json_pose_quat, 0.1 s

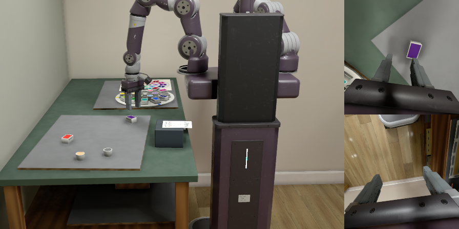R 412 -35 77, 0 0 -100, 0 100 0, 94. L 149 446 72, 1 0 -100, -68 74 -1, 43. Base. Camera -1643 347 637, 95 -4 -32, -4 -100 0
{"right": {"position": [0.412, -0.035, 0.077], "rotation": [0.001, 0.000, -1.000, 0.001], "gripper": 0.094}, "left": {"position": [0.149, 0.446, 0.072], "rotation": [0.007, -0.362, 0.932, 0.000], "gripper": 0.043}, "base": [0.000, 0.000, 0.000]}

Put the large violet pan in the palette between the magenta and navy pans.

{"right": {"position": [0.411, -0.035, 0.077]}, "left": {"position": [0.122, 0.454, 0.061], "rotation": [0.003, -0.358, 0.934, 0.003]}}
